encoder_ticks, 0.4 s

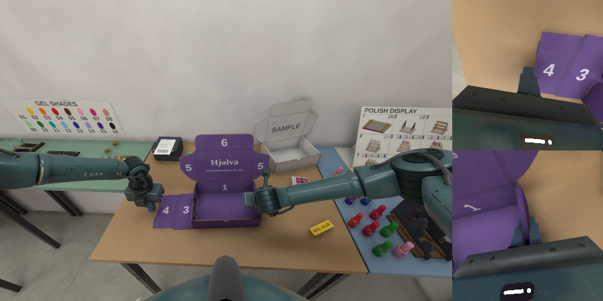R joints 77 27 -119 98 -151 57 -79, 509 -110 860, 57 2 -82, 3 -100 0, 9. L joints 84 41 -123 84 -92 55 -138, 478 274 847, 0 3 -100, -5 -100 -3, 0. Torso joints 495. Base. Head 0 40. Camera 114 0 1432, 77 0 -64, 0 -100 0
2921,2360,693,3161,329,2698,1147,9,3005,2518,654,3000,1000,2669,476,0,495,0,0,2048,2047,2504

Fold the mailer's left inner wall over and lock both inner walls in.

2917,2356,691,3151,334,2695,1144,7,2967,2499,656,2957,997,2644,450,1,496,0,0,2048,2047,2504
